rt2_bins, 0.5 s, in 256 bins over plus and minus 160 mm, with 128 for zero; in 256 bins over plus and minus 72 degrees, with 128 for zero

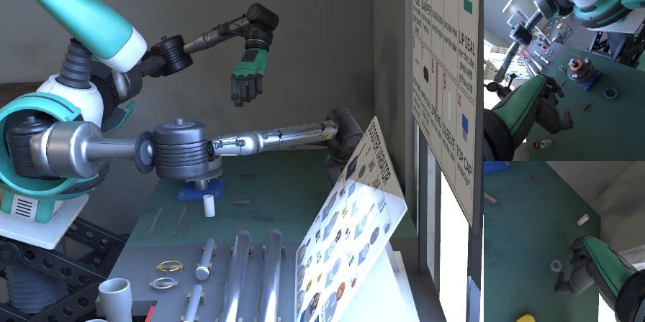R 671 -34 18, 0 0 -100, 0 100 0, 23, tips 16 20 107, 17 74 107, 7 44 74, -10 40 66, -21 39 60. L 469 216 173, 1 1 -100, 34 94 1, 15, tips 17 -25 106, 17 -68 107, 6 -43 74, -10 -40 66, -22 -39 59. Base. Camera 623 -1530 626, -9 94 -32, 99 7 -7

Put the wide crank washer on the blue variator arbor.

0 125 128 110 128 127 127 193 128 128 128 128 128 128 128 128 128 128 128 128 128 128 128 128 128 128 128 128 128 215 128 128 128 128 128 128 128 128 128 128 128 128 128 128 128 128 128 128
